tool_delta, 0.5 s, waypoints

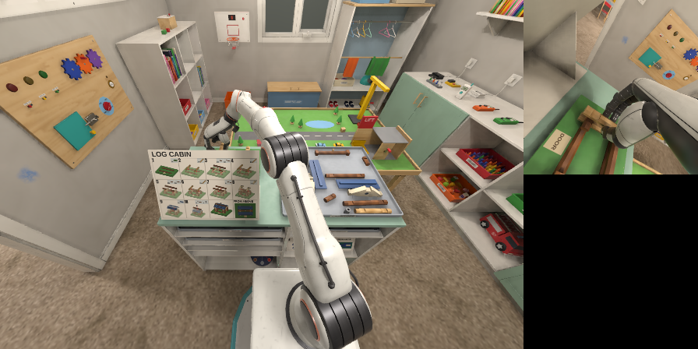R -217 596 689, 1 100 0, -100 1 2, 17, tips 21 47 176, 34 85 178, 9 85 178, -14 61 80, -31 59 72. Base. Head 0 48. Camera 692, 0 74 67, 100 0 0

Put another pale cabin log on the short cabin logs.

R500501506499500500485t501513496i499493498m499494497r500500500l501500500 B500500500 E499500
